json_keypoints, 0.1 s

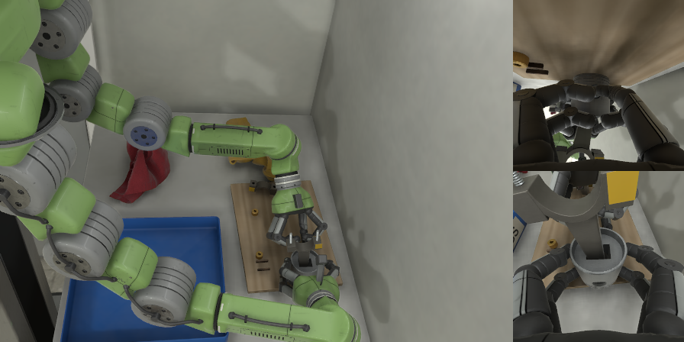R 579 -143 53, 6 85 -52, 100 -8 0, 60, tips 19 -38 146, 18 38 146, -18 35 145, -18 -35 145. L 584 -86 44, 14 -72 -68, 98 20 0, 0, tips 1 2 145, 18 -11 108, -18 -11 108, -18 11 109. Base. Camera 275 -760 1011, 18 69 -71, 98 -15 10
{"right": {"points": [571.9, -245.0, 115.4, 539.5, -139.7, 53.2, 619.3, -145.7, 52.9], "thumb": [18.7, -37.7, 146.4], "index": [18.4, 38.4, 145.6], "middle": [-18.4, 35.4, 145.0], "ring": [-18.4, -34.8, 145.0]}, "left": {"points": [566.5, 0.7, 125.6, 593.6, -83.7, 44.2, 574.0, -87.7, 44.2], "thumb": [0.6, 2.4, 145.1], "index": [18.4, -11.4, 108.3], "middle": [-18.4, -10.9, 108.4], "ring": [-18.4, 11.4, 108.6]}, "base": [0.0, 0.0, 0.000]}

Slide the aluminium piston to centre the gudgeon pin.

{"right": {"points": [572.8, -233.8, 113.5, 547.6, -128.5, 52.3, 612.8, -133.3, 52.1], "thumb": [18.5, -8.6, 138.5], "index": [18.4, -2.5, 132.4], "middle": [-18.4, -5.4, 131.1], "ring": [-18.4, 5.4, 131.5]}, "left": {"points": [565.6, -10.2, 125.2, 592.4, -95.8, 44.7, 572.0, -99.8, 44.9], "thumb": [-3.5, 6.1, 145.4], "index": [18.4, -12.2, 109.0], "middle": [-18.4, -11.0, 108.3], "ring": [-18.4, 11.1, 109.4]}}
